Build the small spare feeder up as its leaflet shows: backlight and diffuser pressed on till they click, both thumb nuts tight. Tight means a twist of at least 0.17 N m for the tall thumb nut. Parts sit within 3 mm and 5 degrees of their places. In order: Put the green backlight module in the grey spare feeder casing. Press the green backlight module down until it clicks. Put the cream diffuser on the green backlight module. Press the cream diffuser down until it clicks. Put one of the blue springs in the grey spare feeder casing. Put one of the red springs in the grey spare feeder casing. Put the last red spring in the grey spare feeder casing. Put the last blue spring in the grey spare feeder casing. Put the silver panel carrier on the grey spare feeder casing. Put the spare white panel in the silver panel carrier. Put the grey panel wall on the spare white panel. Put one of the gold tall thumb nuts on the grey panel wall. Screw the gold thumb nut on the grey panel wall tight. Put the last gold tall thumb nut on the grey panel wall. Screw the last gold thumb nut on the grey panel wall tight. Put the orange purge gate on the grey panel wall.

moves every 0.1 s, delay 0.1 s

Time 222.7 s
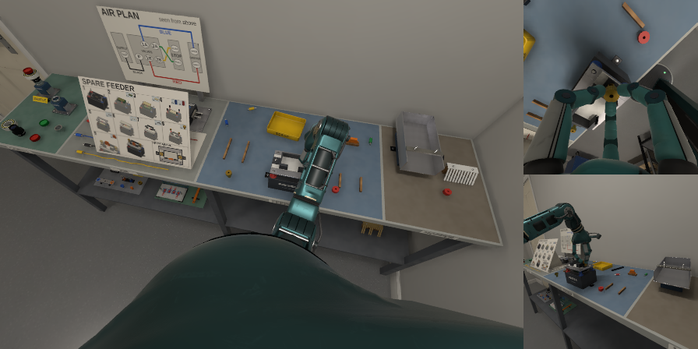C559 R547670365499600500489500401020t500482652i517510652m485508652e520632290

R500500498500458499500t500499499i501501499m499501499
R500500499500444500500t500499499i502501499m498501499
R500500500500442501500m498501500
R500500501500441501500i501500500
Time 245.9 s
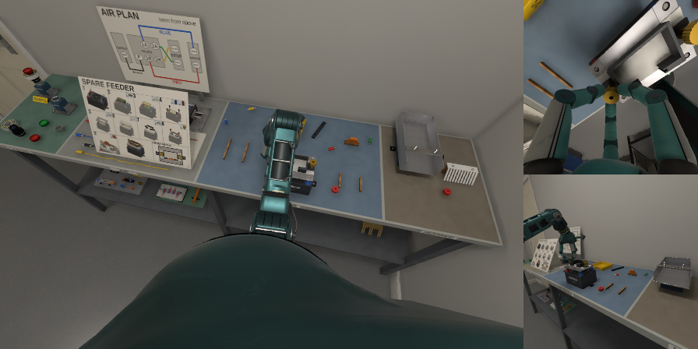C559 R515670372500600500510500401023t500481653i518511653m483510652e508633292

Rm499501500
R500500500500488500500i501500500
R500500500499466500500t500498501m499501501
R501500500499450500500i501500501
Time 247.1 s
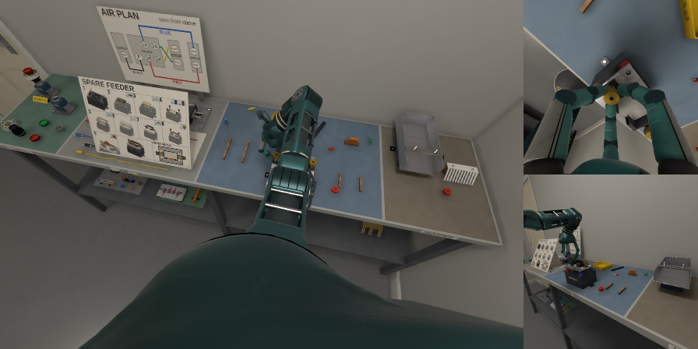C559 R515670372500600500599500516022t500482653i517510653m483510652e517615310

R500500500500530499500t500505497i492495496m507496496
R501501500500550500500t500508495i486492494m512493493
R500500499500556500500t500508496i489494495m510494495
R500499499500557500500i489494495m511494495
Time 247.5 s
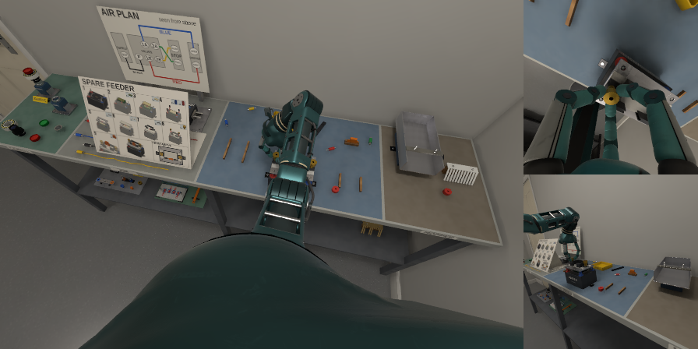C559 R516670372500600499596500471019t500483652i516509652m484509652e516620306

R500499499501557500500t500509496i488493494m512493494
R499499499501558500500t500510495i487492493m512493493
R499499499501557500500
R499499499501546500500t500505498i493496497m506496497
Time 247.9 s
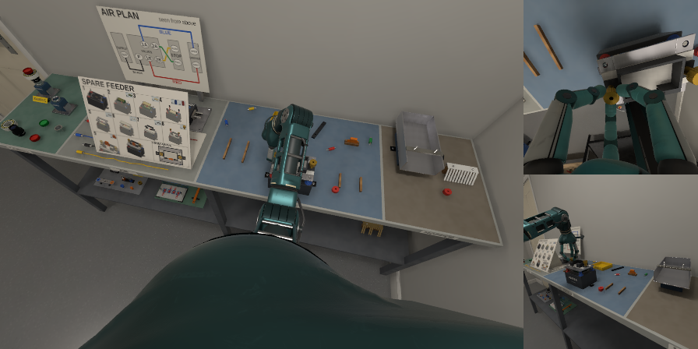C559 R515670372500600499545500411019t500483652i516509652m485509652e511630295

R499499499501527499500t500500501i499500500m500500501
R499499499500500499500t500499500i501500500m499501500
R500500499499470499500t500499500i501501500m499501500
R500500499499451500500t500498499i501501499m498501499
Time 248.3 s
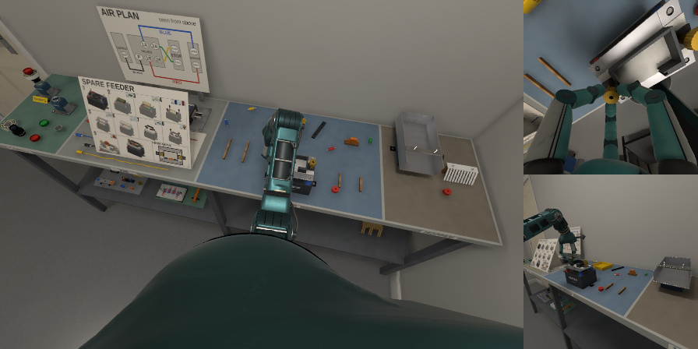C559 R515670372500600500522500403022t500481653i518510653m483510652e508633293

R500500500500444500500t500498499i502501499m497502500
R500500501501443500500t500498499i502501500
R501500501501443500500
R501499501500443501500t500503501i497498501m503498501
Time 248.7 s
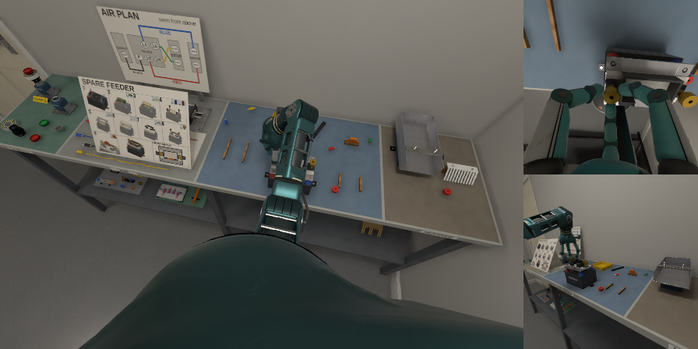C559 R515670372501600500585499448028t500478652i520511652m481511652e513627299

R500499501499443501500i496498500
R500499501500454500500t500504500i495497500m504498500
R499500500500473500500i499499499
R500500500500501500500t500504498i494497497m506496497
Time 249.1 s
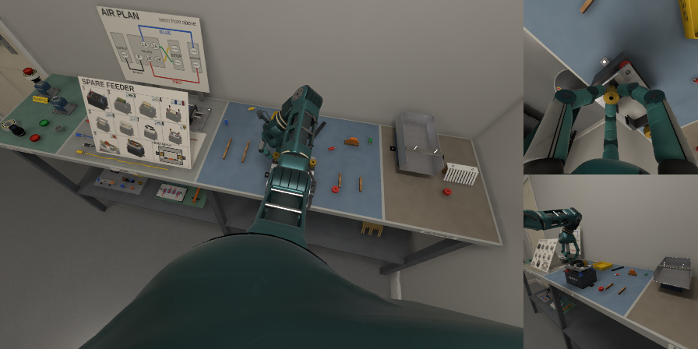C559 R515670372500600500599500516022t500481653i517510653m483510653e517615310

R500500500500530500500t500508496i489494494m511494494
R500500500500550500500t500510495i486492492m514492492
R500500499500557500500
R500499499500557500500i487492493
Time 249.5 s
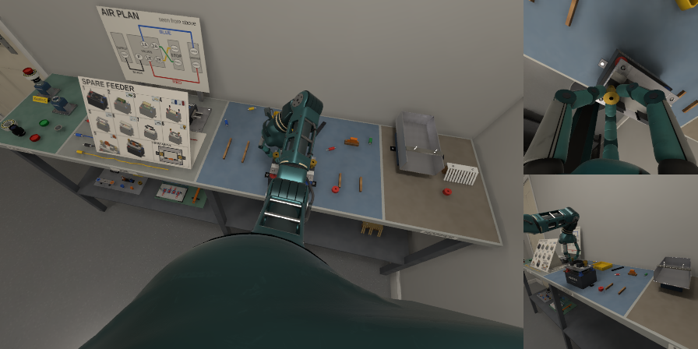C559 R515670372500600499596500471019t500483651i516509652m484509652e516620306

R500499499501556500500
R499499499501557500500
R499499499501557500500
R499499499500547500500t500505498i493496497m507496497
